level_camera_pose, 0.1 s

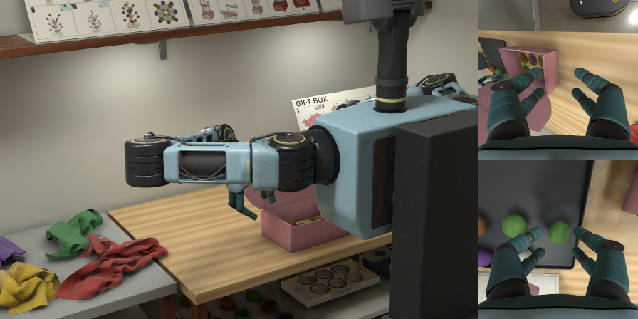R 310 759 1978, 1 100 0, -85 0 -52, 43, tips 19 -30 131, 19 30 131, -19 30 131, -19 -30 131. L 26 673 1621, 43 87 26, -75 50 -44, 46, tips 18 31 131, 19 -31 131, -19 -31 131, -19 30 131. Base. Camera 827, -1 32 95, 100 3 0
R577690745501600500415500448043t500500500i500500500m500500500r500500500 L506668655543587526425550456046t500500500i500500500m500500500r500500500 B500500500

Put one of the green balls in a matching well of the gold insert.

R577696745500600500415500448044 Lm500499500
